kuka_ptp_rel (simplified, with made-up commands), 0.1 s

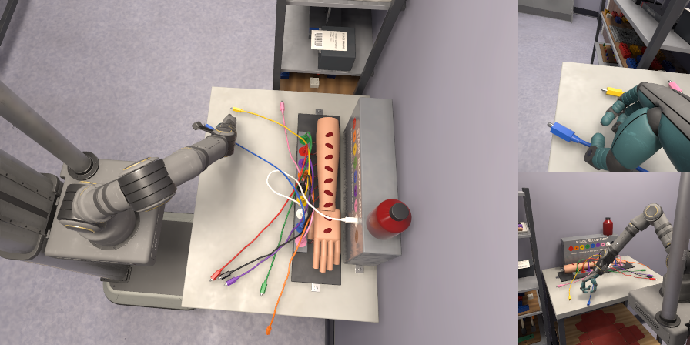R joints 3 42 44 116 33 16 -52, 310 339 858, -46 16 -88, 50 86 -11, 6, tips 14 26 91, 15 52 92, 6 36 62. Torso joints 551. Base. Camera 486 -191 1901, -4 35 -94, 100 8 -1

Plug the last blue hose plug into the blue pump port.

PTP_REL {A1 0.14, A2 0.06, A3 0.10, A4 0.14, A5 0.00, A6 -0.12, A7 -0.10}
GRIP(5.6)
